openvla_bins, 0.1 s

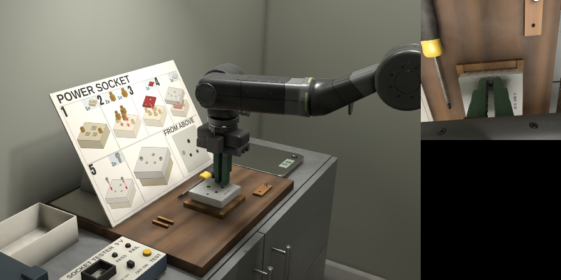R 27 87 1081, -1 93 36, 85 20 -49, 8. Camera 550, 1 -93 -36

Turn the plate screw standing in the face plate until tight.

128 128 128 127 172 145 0
